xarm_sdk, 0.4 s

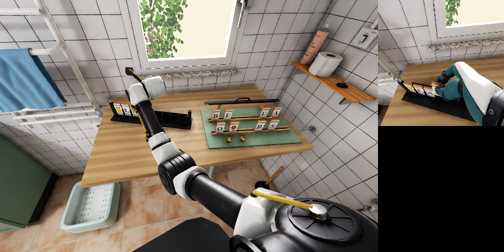R 731 -102 141, 39 51 -77, 79 -61 0, 2, tips 16 37 124, 24 54 126, 6 55 125, -11 43 56, -22 42 51. Base. Camera 90 -40 570, 62 -33 -72, -45 -89 2
arm.set_servo_cartesian([731.0, -101.9, 141.5, -179.7, -39.7, 51.9])
arm.set_gripper_position(20)
arm.move_thumb(16.0, 36.9, 124.2)
arm.move_index(24.5, 53.6, 126.3)
arm.move_middle(5.8, 54.7, 124.9)
arm.move_ring(-10.5, 42.8, 55.5)
arm.move_little(-22.2, 42.2, 50.7)
base.move(0.0, 0.0, 0.0)

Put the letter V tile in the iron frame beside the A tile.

arm.set_servo_cartesian([735.7, -104.3, 132.7, -182.2, -36.6, 52.8])
arm.set_gripper_position(0)
arm.move_thumb(17.8, 50.8, 119.3)
arm.move_index(22.0, 44.5, 123.0)
arm.move_middle(5.3, 49.0, 121.6)
arm.move_ring(-10.8, 43.0, 55.2)
arm.move_little(-21.8, 42.2, 50.7)
base.move(-0.1, -0.1, 0.0)
